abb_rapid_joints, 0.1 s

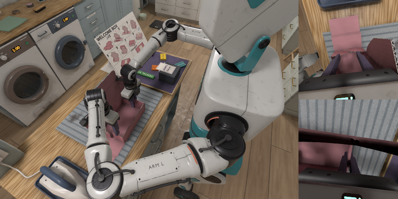R joints 92 10 -109 81 -85 72 -106, 473 -15 22, 0 0 -100, -7 -100 0, 9. L joints 86 42 -90 95 87 -87 139, 489 203 81, 0 0 -100, 100 -7 0, 67. Torso joints 375. Base. Camera 159 460 791, 25 -56 -79, -92 -38 -2
T_ROB_R: MoveAbsJ [91.6,9.7,-109.3,80.8,-85.2,71.7,-106.1], vmax, fine, tool0;
T_ROB_R: g_MoveTo 8.9;
T_ROB_L: MoveAbsJ [86.0,41.7,-90.2,95.0,86.6,-87.2,139.4], vmax, fine, tool0;
T_ROB_L: g_MoveTo 67.1;
Set_torso [374.8];
Set_base [0.0,0.0,0.0];

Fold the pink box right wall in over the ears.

T_ROB_R: MoveAbsJ [92.4,8.8,-108.5,80.3,-84.4,72.8,-106.0], vmax, fine, tool0;
T_ROB_R: g_MoveTo 29.8;
T_ROB_L: MoveAbsJ [85.4,42.1,-90.6,95.3,86.1,-86.7,139.4], vmax, fine, tool0;
T_ROB_L: g_MoveTo 67.6;
